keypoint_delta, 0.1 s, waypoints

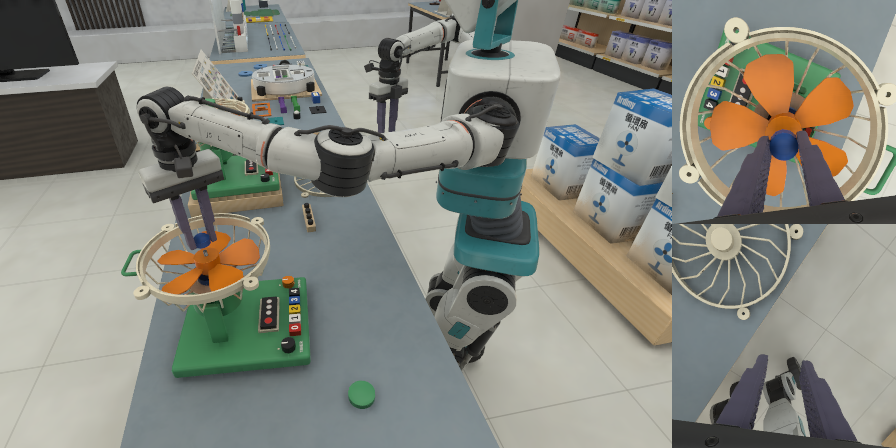R 159 544 1285, 0 100 0, 80 0 60, 38. L -278 480 624, 1 100 0, -81 1 -59, 31. Base. Camera 756, -1 59 81, 100 2 0

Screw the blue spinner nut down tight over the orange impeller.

R501500500500500499499500501 L502516502525500518475500482 B500500500
